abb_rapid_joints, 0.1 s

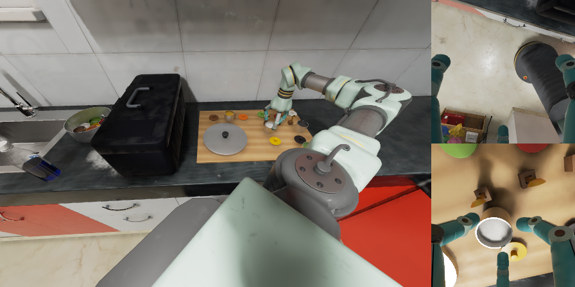R joints 90 104 -96 87 -122 102 -44, 239 -690 69, -1 0 -100, -100 8 1, 61, tips 0 -43 147, 25 14 147, -38 21 147. L joints 135 23 -113 62 -102 135 -104, 521 191 436, 0 0 -100, 0 -100 0, 142, tips 0 82 147, 71 -41 147, -71 -41 147. Torso joints 354. Base. Head -48 48. Camera 77 -61 547, 45 -50 -75, -74 -67 0
T_ROB_R: MoveAbsJ [90.1,103.9,-95.7,86.9,-121.5,101.9,-43.9], vmax, fine, tool0;
T_ROB_R: g_MoveTo 60.8;
T_ROB_R: Set_thumb [0.0,-43.3,146.7];
T_ROB_R: Set_index [24.9,14.2,146.9];
T_ROB_R: Set_middle [-37.5,21.3,146.7];
T_ROB_L: MoveAbsJ [135.4,22.5,-113.2,62.2,-102.2,135.1,-103.8], vmax, fine, tool0;
T_ROB_L: g_MoveTo 142.1;
T_ROB_L: Set_thumb [0.0,82.0,146.6];
T_ROB_L: Set_index [71.1,-41.0,146.5];
T_ROB_L: Set_middle [-71.1,-41.0,146.5];
Set_torso [354.1];
Set_base [0.0,0.0,0.0];
Set_head [-47.9,48.0];

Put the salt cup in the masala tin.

T_ROB_R: MoveAbsJ [90.2,103.8,-98.6,86.9,-119.7,98.0,-42.1], vmax, fine, tool0;
T_ROB_R: g_MoveTo 61.4;
T_ROB_R: Set_thumb [0.0,-43.4,146.7];
T_ROB_R: Set_index [24.8,14.2,147.0];
T_ROB_R: Set_middle [-37.7,21.1,146.3];
Set_base [0.1,0.1,0.0];
